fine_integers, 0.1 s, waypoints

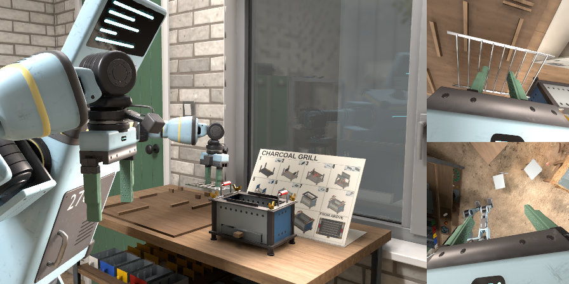R 330 -340 305, 1 0 -100, 0 -100 0, 110. L 287 651 130, -4 -8 -100, 86 -52 0, 43. Base. Camera 631 -975 482, -20 97 -11, 98 21 0
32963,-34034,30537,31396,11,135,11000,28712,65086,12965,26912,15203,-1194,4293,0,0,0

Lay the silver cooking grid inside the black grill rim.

32959,-34099,30513,31425,-3,-4,11000,29944,59214,18965,26925,14941,-1554,3342,10,62,4
